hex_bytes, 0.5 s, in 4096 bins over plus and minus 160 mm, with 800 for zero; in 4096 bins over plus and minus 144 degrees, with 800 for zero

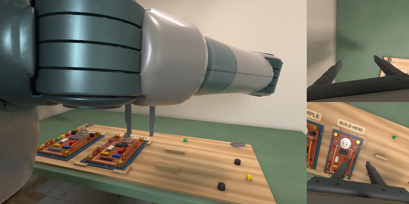R -38 240 656, 2 100 -1, 99 -2 -12, 65. L -475 216 1013, 0 100 0, 100 0 -5, 128. Base. Camera 328, 1 20 98, 100 -3 0

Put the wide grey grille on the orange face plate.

9D0D7B82D80780379B7D87FF8057FF800800800000800800800
